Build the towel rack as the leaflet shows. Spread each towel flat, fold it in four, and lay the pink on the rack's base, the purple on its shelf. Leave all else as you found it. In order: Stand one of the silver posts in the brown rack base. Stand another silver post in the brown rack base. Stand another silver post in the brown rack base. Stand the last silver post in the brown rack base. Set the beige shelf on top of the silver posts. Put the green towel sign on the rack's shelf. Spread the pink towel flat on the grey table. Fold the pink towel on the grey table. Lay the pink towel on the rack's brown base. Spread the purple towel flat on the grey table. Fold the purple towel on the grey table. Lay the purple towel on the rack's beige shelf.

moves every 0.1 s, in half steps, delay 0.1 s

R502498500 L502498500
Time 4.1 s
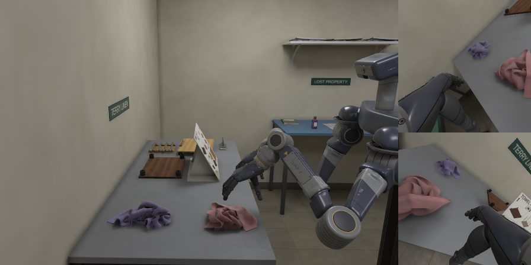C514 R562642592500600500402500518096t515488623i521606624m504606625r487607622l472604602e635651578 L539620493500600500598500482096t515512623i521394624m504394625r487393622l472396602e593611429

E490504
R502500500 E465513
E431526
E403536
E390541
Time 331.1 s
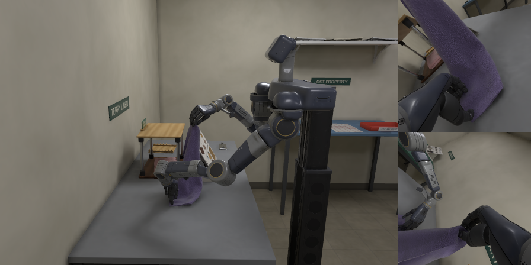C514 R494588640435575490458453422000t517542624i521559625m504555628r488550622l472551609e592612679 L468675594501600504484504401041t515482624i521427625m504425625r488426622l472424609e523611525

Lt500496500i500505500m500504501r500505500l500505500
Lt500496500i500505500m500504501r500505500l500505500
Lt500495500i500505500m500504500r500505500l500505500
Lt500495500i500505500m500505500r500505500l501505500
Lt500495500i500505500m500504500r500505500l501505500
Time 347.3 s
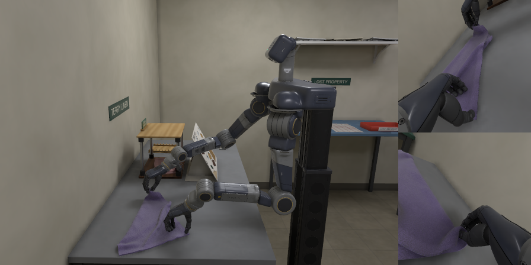C514 R438666601475597494412474460000t516542625i521559625m504555627r488550622l472551609e538614658 L480675529496600501590504456047t515485624i521422626m504423625r488422622l473420610e580636517

Li500505500m500505500r500505500
L502506500t500496500i500504500m500505500r500505500l500503500
Lt500496500i500504500m500505500r500505500l500503500
Lt500496500i500504500m500505500r500505500l500503500
Lt500495500i500504500m500505500r500505500l500503500
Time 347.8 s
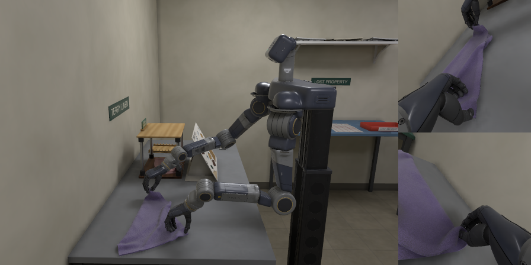C514 R438666601475597494412474460000t516542625i521559625m504555627r488550622l472551609e538614658 L480675529496600501590504456036t515481624i521430625m504431625r488430622l472425610e580636517

Lt500495500i500504500m500505500r500505500l500504500
Lt500495500i500504500m500505500r500505500l500504500
Lt500495500i500504500m500505500r500505500l500505500
Lt500495500i500504500m500505500r500505500l500505500
L504504500t501495500i500504500m500505500r500505500l500506500
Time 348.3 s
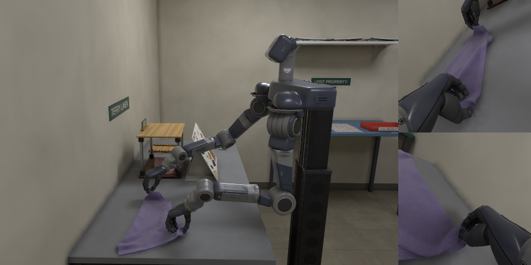C514 R438666601475597494412474461000t516542625i521559625m504555627r488550622l472551609e538614658 L480675529496600501590504456024t514476624i521436625m504438625r488438622l472431610e580636517

Lt501494500i500504500m500505500r500506500l500506500
L502506500t501494500i500504500m500505500r500506500l500506500
Lt500494500i500504500m500505500r500506500l500506500
Lt500494500i500504500m500505500r500506500l500507499
Lt500494500i500504500m500505500r500506500l500507499
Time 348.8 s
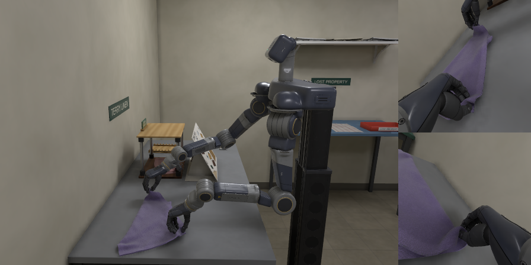C514 R438666601475597494412474461000t516542625i521559625m504555627r488550622l472551609e538614658 L480675529496600501590504456009t514468625i521443625m504446626r487448622l472442609e580636517

Lt501494500i500504500m500506500l501506500
Lt501493499i500505500m500506499r500503499l501505500
Lt501497499i500505500m500502499l501505500
Li500506499l500503500
Lt501495499i500506499m500502499
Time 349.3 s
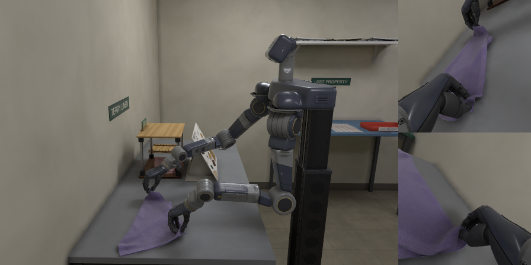C514 R438666601475597494412474461000t516542625i521559625m504555627r488550622l472551609e538614658 L480675529496600501590504456005t514468625i521447626m504449626r487453621l473451609e580636517

Lt501488497i499505498m500504499
Lt502481494i499508496m500506497
Lt503475492i499510496m501507497
L504506498i499510496m501507497
Lt503474492m501508497
hold
Lt503474491i498511496
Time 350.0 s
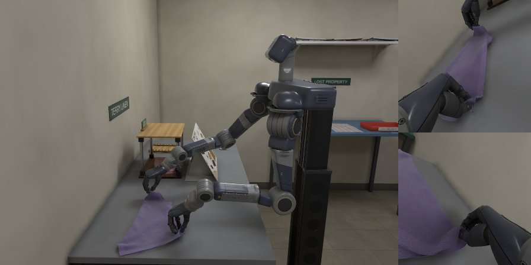C514 R438666601475597494412474461000t516542625i521559625m504555627r488550622l472551609e538614658 L480675529496600501590504456003t514467626i522450625m504449627r487453621l472451609e580636517

L504506500m500509496
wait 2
Lm502509496
R502496498 L502504498
R502490500 L502496498
R500480500 L500484498
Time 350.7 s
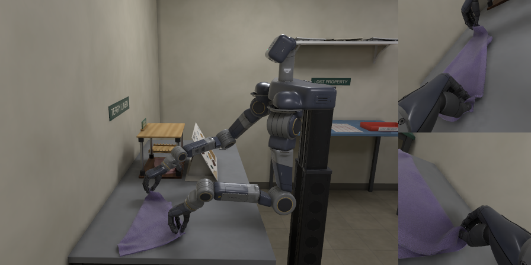C514 R438665601475597494412474460000t516542625i521559625m504555627r488550622l472551609e538614658 L480674529496600501590504456003t514467626i521449626m504450627r487453621l472451609e580636517

R500464502 L494466499
R502450502 L490450497
R502444502 L490442497
R500442502500498500500 L488438498500502502500
R500438504500496504500 L481432496501504506500
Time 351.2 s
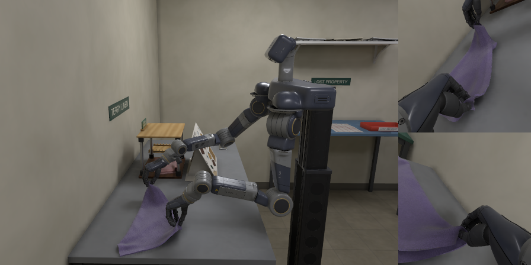C514 R438654601475597494412474460000t516542625i521559625m504555627r488550622l472551609e537610661 L477663528496600501590504456003t514467626i521449626m504450627r487453621l472451609e574636511

R501432506501494508500e493476523 L473426495501506512500
R501426506501492512500e493472527 L465420494502510516500
R499422508504488514500 L459414491500512520500
R501420508504486516500 L456410489501512522500
R501418508502488516500 L455410492501514524500
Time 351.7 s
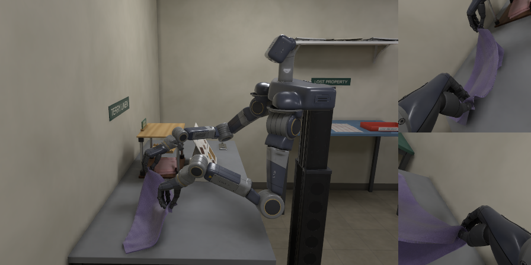C514 R437636603467594494417468454000t517542625i521559625m504555627r488550622l472551609e536605667 L468643527484599502585515449003t514467626i521449626m504449627r487453621l472451609e564633503

R501420508502488516500 L455412492501514524500
R499420508502488518500 L457412491503514524500e453470460
R499420508502488518500 L456412489503514524500
R501420508504486516500e495458525 L456412489501512524500
R501420508504486516500e495456525 L455412492501512524500
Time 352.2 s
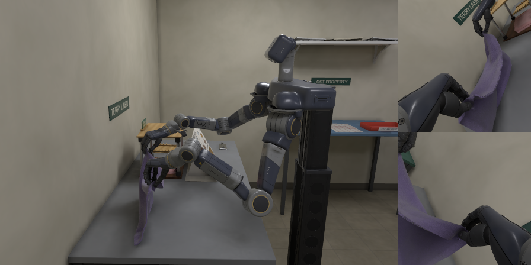C514 R436611605452587491431456443000t517542624i521559625m504555628r488550622l472551609e536595675 L453616524461592508571535438002t514466625i521449626m504449627r487453621l472451609e548624491

R499420510502488516500e497460521 L455412492501514524500
R499420508502488516500e496462519 L457412491501514524500
R499420510502488516500e496464515 L456414489503512524500
R501424508502488516500e498468512 L457416491503512522500
R499428508502488516500 L459422493500512520500
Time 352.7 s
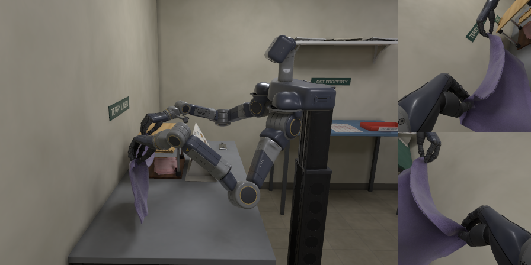C514 R435589608440579487446448434000t517542624i521559625m504555628r488550622l472551609e535584680 L439592522444581515553549431002t514466625i521448626m504449628r487453621l472451609e535612485

R497444506501492512500 L467438492500508516500
R495462505501494508500 L475456495501506512500
R494478501 L484474498
R492488501 L490488499500500504500
R492492499 L492494501
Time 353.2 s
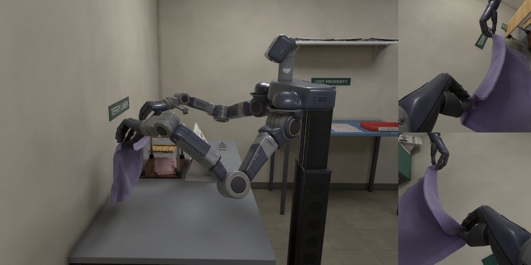C514 R433578609435575484454445430000t517542624i521559625m504555628r488550622l472551609e534581681 L431579521437575519543555428002t514466625i521448626m504449628r487453621l472451609e529605484

R492492499 L492494501
R492494501 L492492501
R492494501 L494494499
R496494500 L496496499
R500496500 L498496500
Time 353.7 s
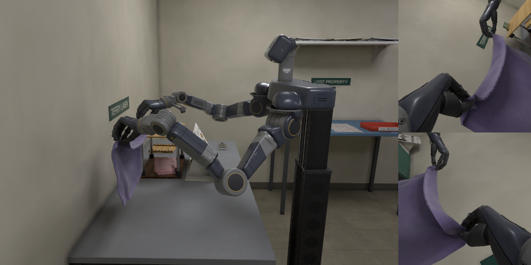C514 R429576609435575484454445430000t517542624i521559625m504555628r488550622l472551609e532580679 L428577521436574519543555428002t514466625i521448626m504449628r487453621l472451609e527603485

hold
R502498500
hold
hold
hold
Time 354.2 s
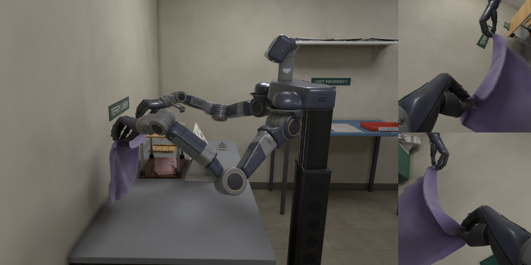C514 R429576609435575484454445430000t517542624i521559625m504555628r488550622l472551609e532579679 L427577521436574519543555428002t514466625i521448626m504449628r487453621l472451609e527603485

hold
hold
hold
hold
hold
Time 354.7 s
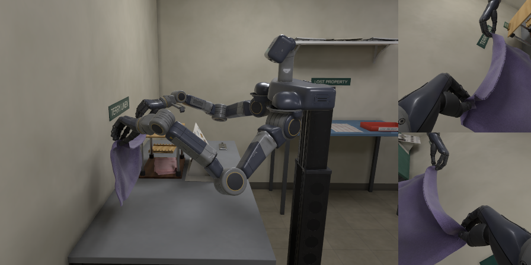C514 R429576609435575484454445430000t517542624i521559625m504555628r488550622l472551609e532579679 L427577521436574519543555428002t514466625i521448626m504449628r487453621l472451609e527603485

hold
hold
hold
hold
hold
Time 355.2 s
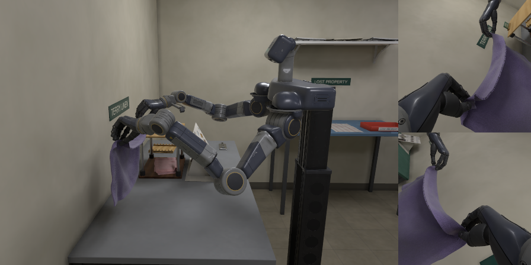C514 R429576609435575484454445430000t517542624i521559625m504555628r488550622l472551609e532579679 L427577521436574519543555428002t514466625i521448626m504449628r487453621l472451609e527603485

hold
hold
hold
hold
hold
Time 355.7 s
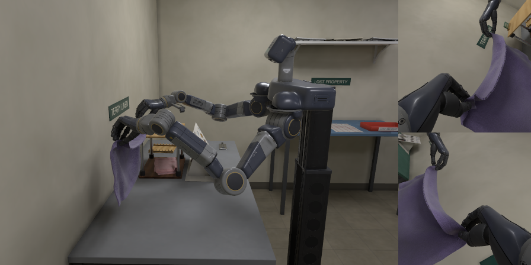C514 R429576609435575484454445430000t517542624i521559625m504555628r488550622l472551609e532579679 L427577521436574519543555428002t514466625i521448626m504449628r487453621l472451609e527603485

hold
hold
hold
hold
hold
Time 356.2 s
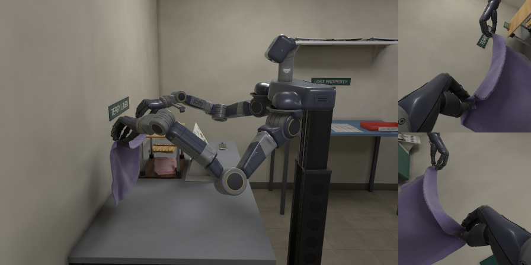C514 R429576609435575484454445430000t517542624i521559625m504555628r488550622l472551609e532579679 L427577521436574519543555428002t514466625i521448626m504449628r487453621l472451609e527603485

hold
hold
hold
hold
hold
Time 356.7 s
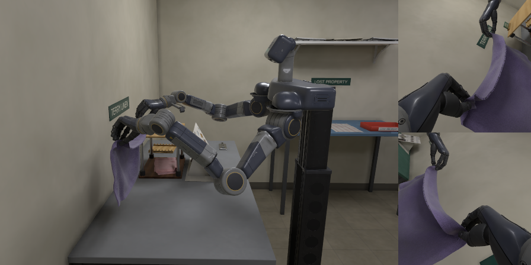C514 R429576609435575484454445430000t517542624i521559625m504555628r488550622l472551609e532579679 L427577521436574519543555428002t514466625i521448626m504449628r487453621l472451609e527603485

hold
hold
Re495514491
Re491538477
Re487554463
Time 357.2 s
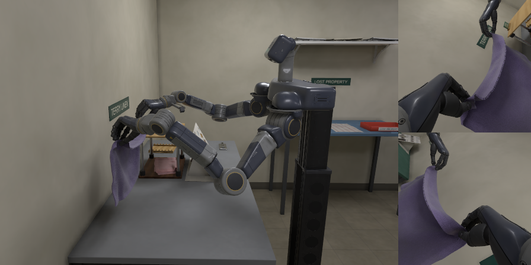C514 R429576609435574484454445430000t517542624i521559625m504555628r488550622l472551609e531581678 L427577521436574519543555428002t514466625i521448626m504449628r487453621l472451609e527603485

Re486556455
Re486552453
Re486546451
Re486542449
Re487538447
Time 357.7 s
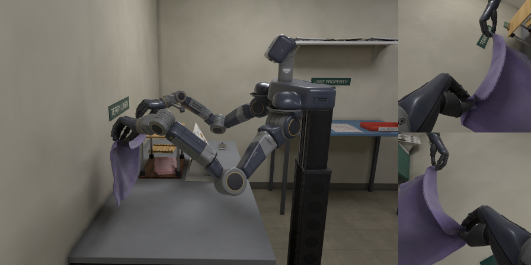C514 R429576609435575484454445430000t517542624i521559625m504555628r488550622l472551609e528598664 L427577521436574519543555428002t514466625i521448626m504449628r487453621l472451609e527603485

Re487534445
Re488524451
hold
hold
hold
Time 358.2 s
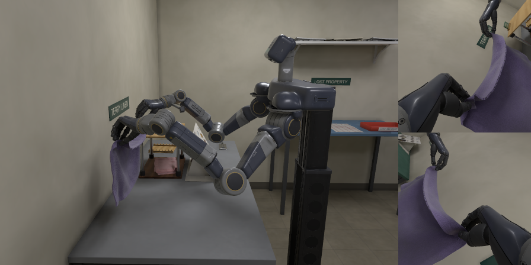C514 R429576609435575484454445430000t517542624i521559625m504555628r488550622l472551609e526603655 L427577521436574519543555428002t514466625i521448626m504449628r487453621l472451609e527603485

hold
hold
Re497504488
Re492510471
Re491514461
